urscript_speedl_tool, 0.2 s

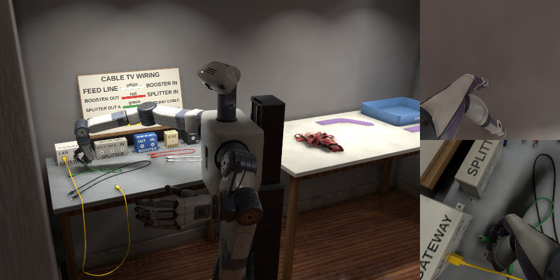R -662 816 1818, -67 74 7, 72 61 33, 2, tips 18 34 106, 19 57 108, 6 45 64, -10 43 57, -22 42 52. L -131 463 834, -88 -1 47, 46 9 88, 96, tips 15 12 123, 21 -106 124, 4 -106 125, -13 -107 122, -28 -104 102. Base. Camera 849, 0 36 93, 100 0 0

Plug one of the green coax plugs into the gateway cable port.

speedl(in_tool([0.000, 0.000, 0.000, 0.00, 0.00, 0.00]), a=5) # right
rq_move(254) # right
set_thumb([0.000, 0.000, 0.000]) # right
set_index([0.000, 0.000, 0.000]) # right
set_middle([0.000, 0.000, 0.000]) # right
set_ring([0.000, 0.000, 0.000]) # right
set_little([0.000, 0.000, 0.000]) # right
speedl(in_tool([0.000, 0.000, 0.000, 0.00, 0.00, 0.00]), a=5) # left
rq_move(0) # left
set_thumb([0.000, 0.000, 0.000]) # left
set_index([0.000, 0.000, 0.000]) # left
set_middle([0.000, 0.000, 0.000]) # left
set_ring([0.000, 0.000, 0.000]) # left
set_little([0.000, 0.000, 0.000]) # left
set_base([0.000, 0.000, 0.00])
